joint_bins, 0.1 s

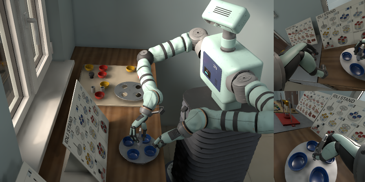R joints 81 21 -79 90 51 -64 120, 504 150 84, -4 46 -89, 99 14 2, 16, tips 13 24 104, 18 52 105, 2 54 105. L joints 79 105 -79 130 74 -45 95, 469 313 203, 11 -35 -93, -97 -24 -2, 27, tips 14 -12 90, 13 -66 91, 5 -36 62. Torso joints 221. Base. Camera 841 1094 1070, -25 -77 -58, -96 28 5

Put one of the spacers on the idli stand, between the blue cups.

126 127 127 126 125 131 128 5 128 128 128 128 128 128 128 128 128 128 128 128 128 128 128 128 85 128 128 128 128 128 128 128 128 128 128 128 128 128
